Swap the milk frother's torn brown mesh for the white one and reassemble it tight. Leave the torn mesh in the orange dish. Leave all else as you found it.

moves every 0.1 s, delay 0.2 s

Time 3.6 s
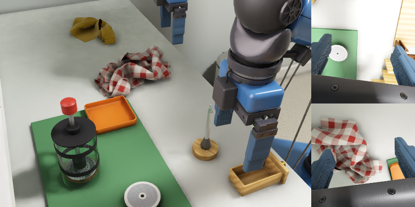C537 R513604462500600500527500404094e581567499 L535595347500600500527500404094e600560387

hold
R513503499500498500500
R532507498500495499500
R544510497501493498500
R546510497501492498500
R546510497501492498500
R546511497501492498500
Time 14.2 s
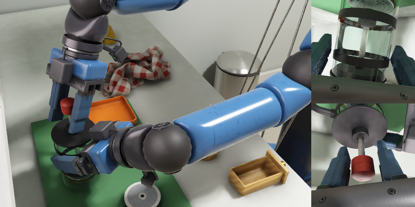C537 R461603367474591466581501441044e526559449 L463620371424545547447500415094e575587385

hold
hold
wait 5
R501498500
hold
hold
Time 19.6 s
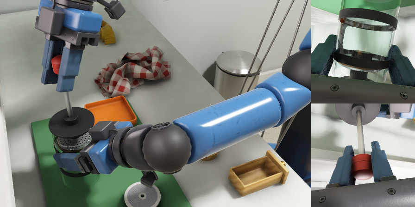C537 R461581367475591466581501441027e523553446 L463620371424545547447500415080e575587385

R501485501
hold
R500499501
R500499500
L500500500500500500514
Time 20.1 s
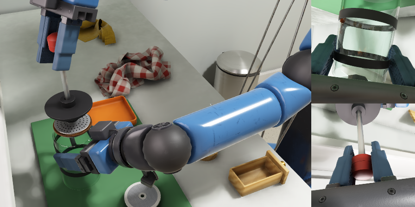C537 R461571367475591466580501441027e522549445 L463620371424545547447500415080e575587385

hold
hold
hold
hold
hold
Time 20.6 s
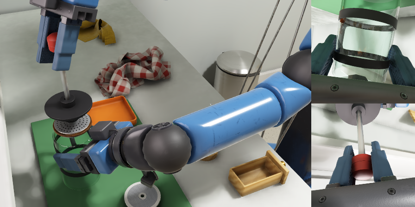C537 R461571367475591466580501441027e522549445 L463620371424545547447500415088e575587385

R503499502 L504498499
R515499509 L521495489
R529499517 L538492477
R536499521 L546490472
R536502521 L545490474
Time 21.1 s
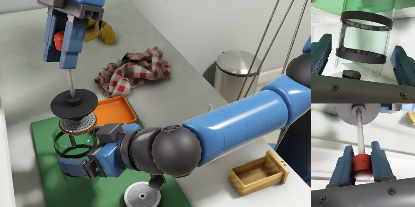C537 R465572369475591466581500441027e523552446 L469619367424546547448500415094e578588385

R533514519500500499500 L537494484
R527526516 L527499495499500498500
R518538512 L517503505498500497500
R512546507 L509504511498501497500
R506549504 L506506514498501497500
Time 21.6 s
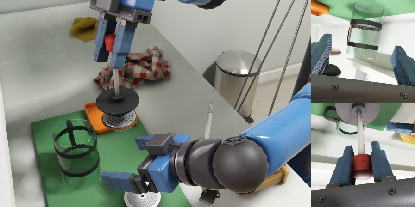C537 R483580379475591466581500441027e534569453 L489616358425547546448500415094e590593386

R502547502 L506506515498500497500
R501535501 L506506516498500497500
R501520501500500500517 L506506517498500497500
R501508500 L506507517498500497500
R500502500 L506507517499500497500
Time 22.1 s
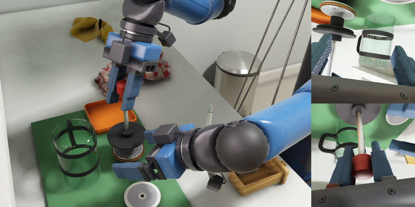C537 R485603380475591466581500441027e541580462 L492620366428553544447500415094e594595392

L506506516498500497500
L506506516498500496500
L505506516498501496500
R501500501501500499500 L504508516498501497500
R502502503506499496500 L494516515
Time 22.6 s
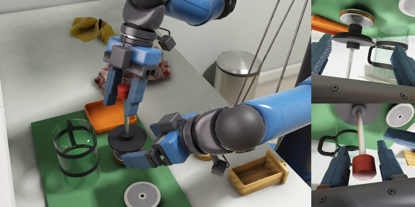C537 R485604380475591466581500441044e541580462 L495623375432560542447500415094e599597398

R503503504512499492500 L485525513
R503503505515499489500 L482525511
R504504505516498489500 L483521509
R504504505516498489500 L487515507
R504502505514499490500 L492509506
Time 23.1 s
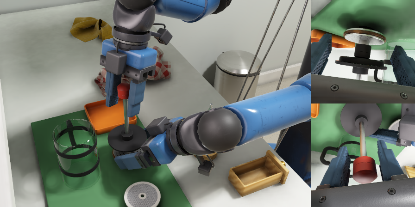C537 R486606382488598483582500442044e537574457 L490634383433561542447500415094e598597400

R503500504508499494500 L497503504
R502500501503499498500 L499500501
L500499500
R500499500
R500500500500504500492 L500500500500500500471
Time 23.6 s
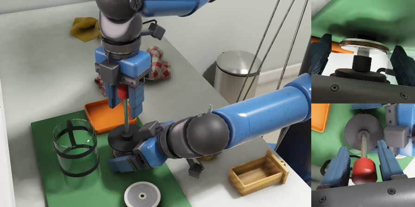C537 R488607384500600500583500444044e532564449 L486638385433561542447500415094e596597399

R500500500500524500500
R501499499500544500500 L501499499
R501499499500552500500
R500499500500554500500
R500499500500554500500
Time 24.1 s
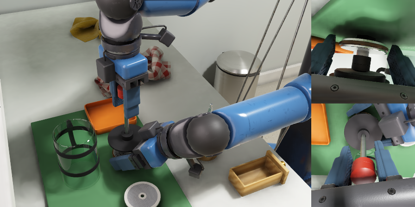C537 R488607384500600500550500413036e532564449 L487638385433561542447500415076e596597399

R500499500500551500482
R500500500500532500500 L500500500500499500493
L500500500500499500504
R500501501
R500501500500496500500 L500500500500500500500
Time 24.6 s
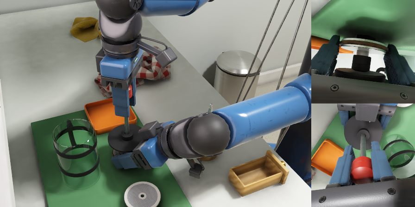C537 R488607384500600500473500404027e532563449 L487638385433561542447500415071e596597399

R500501500500477500500 L500502500
R500501500500456500500 L500503500
R500501500500447500500 L500504500
R500501500500446500500
R500501500500445500500
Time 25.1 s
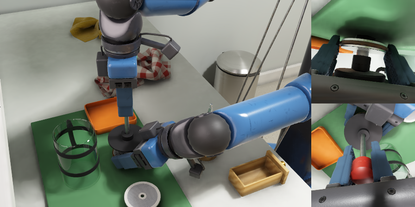C537 R488607384500600500517500401027e532563449 L487638385432561541447499415071e596597399

R500501500500445500500
R500501500500446500500
R500501500500446500500
R500501500500445500500
R500501500500445500500
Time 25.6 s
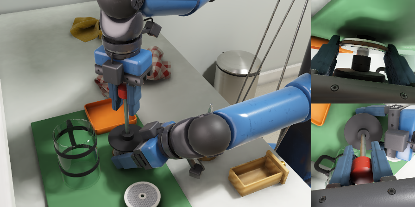C537 R488607384500600500594500465027e532564449 L487638385432561542447499415071e596597399

R499501500500445500500
R499501500500446500500
R499501500500446500500
R500501500500445500500
R500501500500446500500
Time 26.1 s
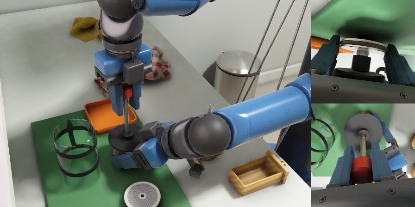C537 R488607384500600500577500564027e532564449 L487638385432561542447499415071e596597399

R500501500500446500500
R499501500500445500500
R499501500501445500510
R499501500501446500509
R500501500500450500500
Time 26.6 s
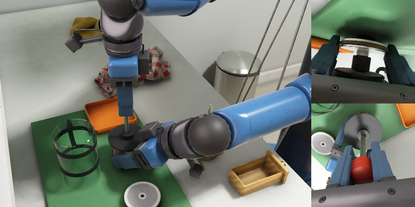C537 R488607384500600500483500599027e532564449 L487638385432561542447499415071e596597399

R499500500500469500500
R499499499500489500500
hold
hold
hold
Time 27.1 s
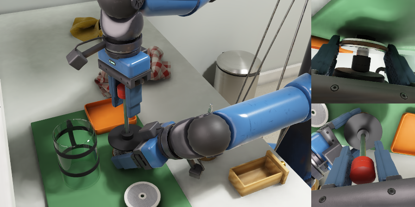C537 R488607384500600500431500572036e532564449 L487638385433561542447500415071e596597399

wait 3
R499501500
hold
R499501500
R499501499
hold
R499500500500504500500
R500500500500523500500
R500500500500543499500
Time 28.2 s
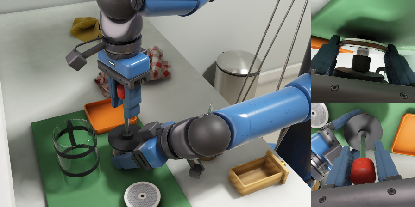C537 R488607384500600500432500573036e532564449 L487638385433561542447500415071e596597399

R500500500500552499500
R499500500500555500500
R499501499500555500500
R500501499500555500500
R500500500500554500500
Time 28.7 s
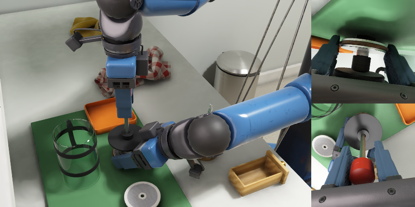C537 R488607384500600500511500599036e532564449 L487638385433561542447500415071e596597399

R500500500500554500500
R499500500500555500500
R499500500500555499500
R499500500500554499500
R499500499500554500500
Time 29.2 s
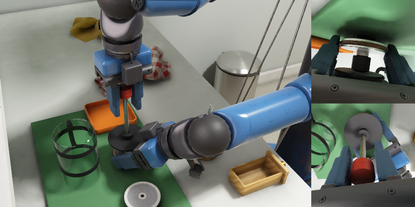C537 R488607384499600500592501540036e532564449 L487638385432561542447500415071e596597399

R500500499500554500500
R500500500500555500500
R500500500500555500500
R500500500500554499500
R499500500500554499500
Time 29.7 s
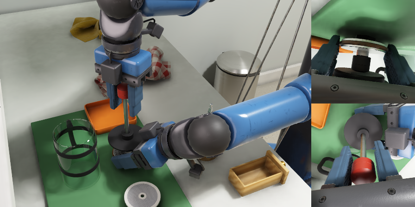C537 R488607384499600500581500441036e532564449 L487638385432561542447500415071e596597399

R499500500500555500500
R500501499500555500500
R500501499500554500500
R499500500500554500500
R499500500500555500500
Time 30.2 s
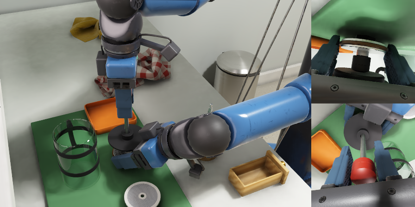C537 R488607384500600500500500400036e532564449 L487638385432561542447500415071e596597399

R500500500500555500500
R500500500500554500500
R499500500500554500500
R499500499500555500500
R500500499500555500500
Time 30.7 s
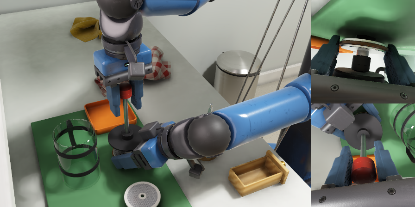C537 R488607384500600500413500450036e532564449 L487638385432561542447500415071e596597399

R500500500500550500483
R499501500500531500500
R499502500500511500500
hold
R500501500500496500500
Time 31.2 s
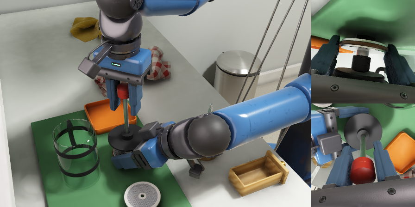C537 R488607384500600500407500538028e532563449 L487638385432561542447500415071e596597399

R500501500500476500500
R500501500500456500500
R500501500500447500490
R500501500500446500500
R499501500500446500500
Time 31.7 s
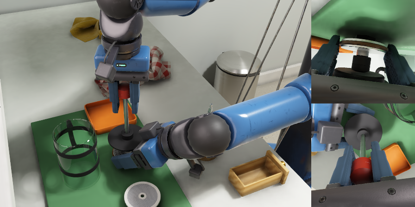C537 R488607384500600500400500493027e532564449 L487638385432561542447499415071e596597399

R499501500500445500500
R499501500500445500500
R500501500501445500500
R500501499501445500500
R500501500500446500500
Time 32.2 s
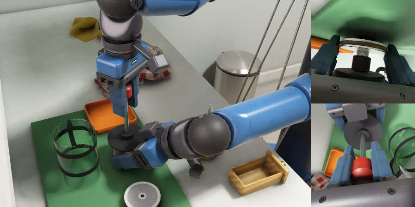C537 R488607384500600500456500410027e532564449 L487638385432561542447499415071e596597399

R499501500500446500500
R499501500500445500500
R499501500500445500500
R500501500501446500500
R500501500501446500500
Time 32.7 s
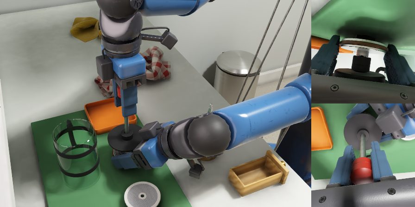C537 R488607384500600499556500417027e532564449 L487638385432561542447499415071e596597399

R499501500500445500500
R499501500500445500500
R500501500500446500500
R500501500500446500500
R499501500500445500500
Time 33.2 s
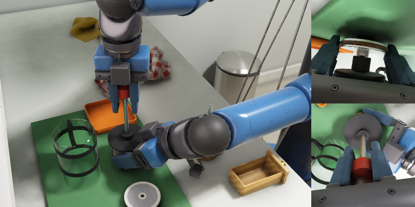C537 R488607384500600500600500506027e532564449 L487638385432561542447499415071e596597399

R499501500500445500500
R499501500500445500500
R500501499500446501500
R500501499500446501500
R499501500500445500500
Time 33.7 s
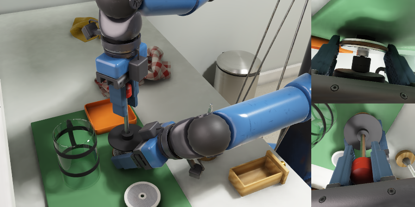C537 R488607384500600500544500590027e531563449 L487638385432561542447500415071e596597399

R499501500500445500510
R499501500500446500500
R500501500500449500500
R499501499500468500500
R499500499
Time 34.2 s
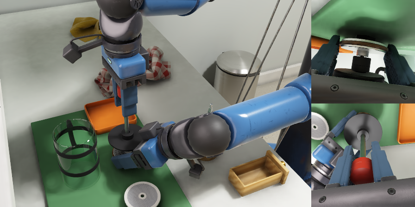C537 R488607384500600500446500584035e532564449 L487638385432561542447500415071e596597399

hold
hold
R500500500500500500500
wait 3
R499500499500523500500
R499500499500547500500
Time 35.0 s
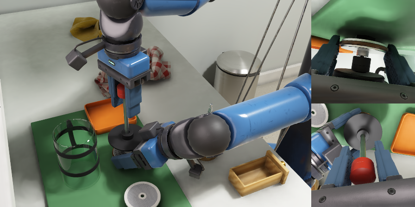C537 R488607384500600500431500572037e532564449 L487638385432561542447500415071e596597399

R500500500500554500500
R500500500500554500500
R500500500500555500500
R499500500500554500500
R499500500500554500500
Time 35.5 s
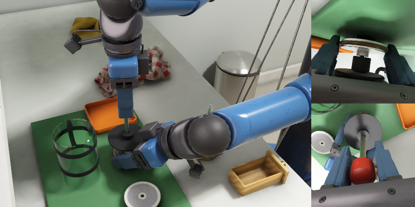C537 R488607384500600500500500600037e532564449 L487638384432561542447500415071e596597399

R499500500500555500500
R500500499500555500500
R500500499500554500500
R500500500500554500500
R499500500500555500500
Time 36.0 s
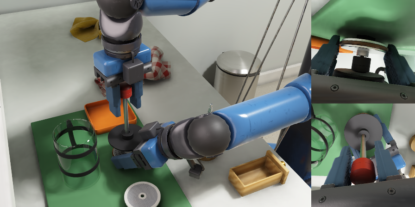C537 R488607384500600500587500549037e532563449 L487638384432561542447500415071e596597399

R499501500499555500500
R499500500499554500500
R500500500500554499500
R500500499500555499500
R500500500500554500500
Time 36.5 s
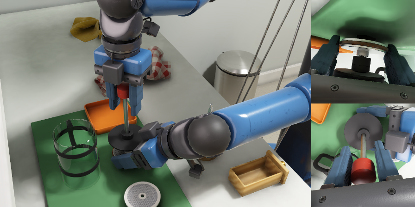C537 R488607384499600500587500450037e532564449 L487638384432561542447500415071e596597399

R500500500500554500500
R500501500500555500500
R499500499500555500500
R499500499500554500500
R500500500500554500500
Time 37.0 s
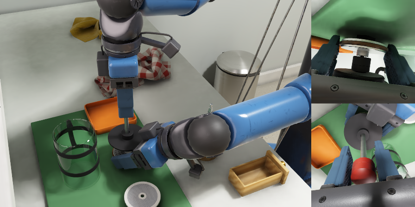C537 R488607384500600500500500400037e532564449 L487638384432561542447500415071e596597399

R500500500500554500500
R499500500500555500500
R499500500499555500500
R500500500499554500500
R500500500500554500500
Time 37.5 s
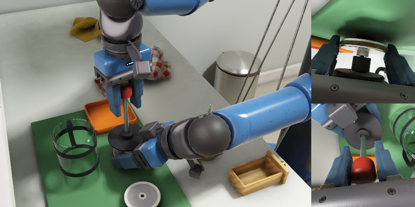C537 R488607384500600500413500450037e532563448 L487638384432561542447500415071e596597399

R500500499500551500482
R499501499500532500500
R499502500
hold
R500501500500496500500
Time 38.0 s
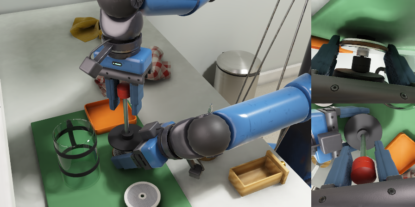C537 R488607384500600500407500537037e532564449 L487638384432561542447500415071e596597399

R500500500500477500500
R500500500500456500500
R500500500500447500500
R500500500500446500500
R500500500501445500500
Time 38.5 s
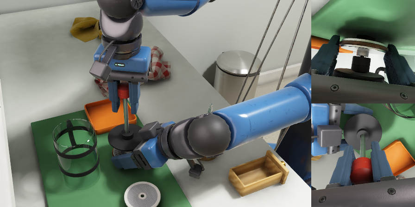C537 R488607384499600500400499504027e532564449 L487638384432561542447500415071e596597399

R499500500501445500500
R499500500500446500500
R500500500500446500500
R500500500501445500500
R500500500501445500500
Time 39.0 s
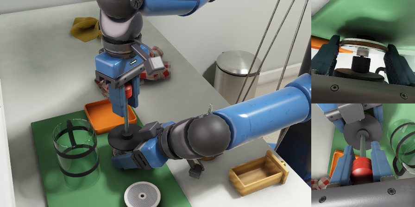C537 R488607384500600499447499415027e532564449 L487638384432561542447500415071e596597399

R500500500500446500500
R499500500500446500500
R499500500500445500500
R500500500500445500500
R500500500500445501500
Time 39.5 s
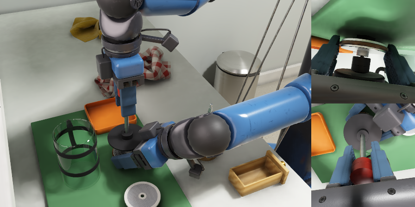C537 R488607384500600500546500411027e532564449 L487638384432561542447499415071e596597399

R500500500500446501500
R499500500500446500500
R499500500500445500500
R499500500500445500500
R500500500500446501500
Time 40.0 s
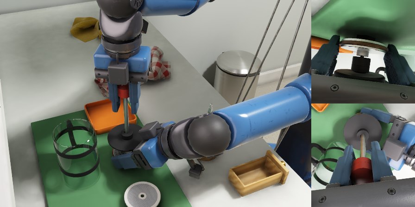C537 R488607384500600500600500495027e532564449 L487638385432561542447499415071e596597399

R500500499500445501500
R500500499500445500500
R499500500500446500500
R499500500500446500500
R500500500500445500500
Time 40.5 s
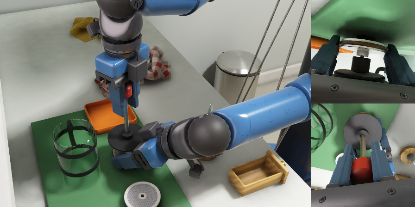C537 R488607384500600500562500579027e532563449 L487638384432561542447499415071e596597399

R500500500500445500510
R500500500500446500509
R499500500500449500500
R499500499500468500500
hold
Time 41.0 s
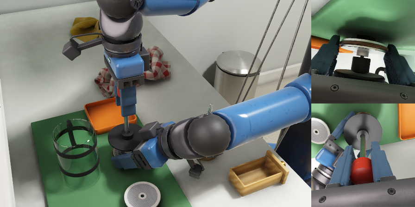C537 R488607384500600500454500589031e532564449 L487638384432561542447500415071e596597399

R500501500
hold
hold
hold
R500500500500523500500
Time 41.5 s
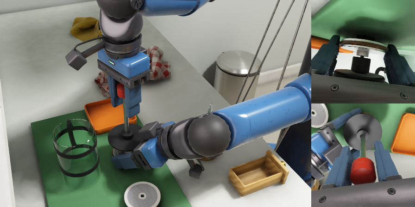C537 R488607384500600500431500573036e532564449 L487638384432561542447500415071e596597399

R500500500500546500500
R499500499500554500500
R499500499500554500500
R500500500500554500500
R500500500500555500500
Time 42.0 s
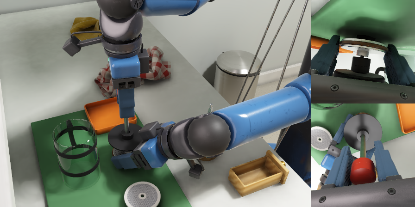C537 R488607384500600500490500600036e532563449 L487638384432561542447500415071e596597399

R500500500500555500500
R499500500500554500500
R499500500500554500500
R499500500499554500500
R500500500499555500500
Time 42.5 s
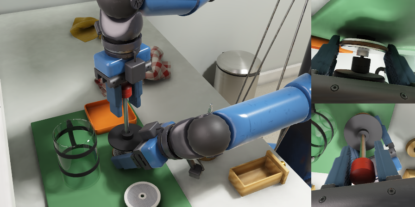C537 R488607384500600500581500559036e532563449 L487638384432561542447500415071e596597399

R500500500500555499500
R500500499500554499500
R499500499500554500500
R500500500500555500500
R500500500500555500500
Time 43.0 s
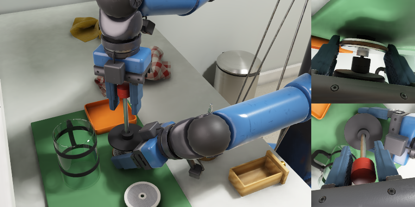C537 R488607384500600500591500459036e532564449 L487638384432561542447500415071e596597399

R500500500500554500500
R499500499500554500500
R499500499500555499500
R500500500500555500500
R500500500500554500500
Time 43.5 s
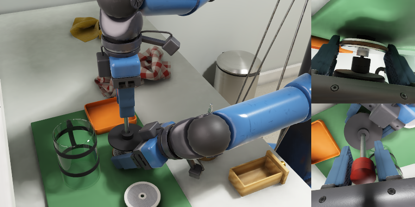C537 R488606384500600500510500401036e532563449 L487638384432561542447500415071e596597399

R500500500500554500500
R499500500500555500500
R499500500500555500500
R499500500499554500500
R500500500500554500500
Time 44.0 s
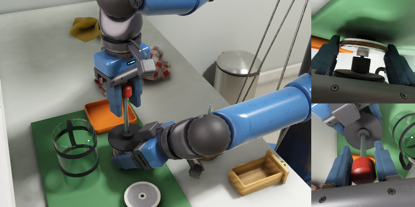C537 R488606384500600500419500442036e532563449 L487638384432561542447500415071e596597399

R500501500500554500500
R500500499500551500483
R500501499500532500500
hold
hold
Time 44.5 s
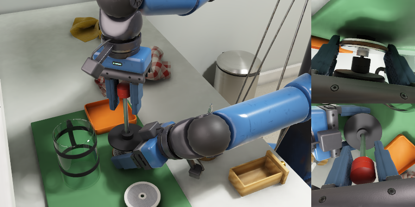C537 R488606384500600500406500534036e532563449 L487638384432561542447500415071e596597399

R499501500500496500500
R499501500500477500500
R500501500500456500500
R500501500500447500500
R499501500500446500500
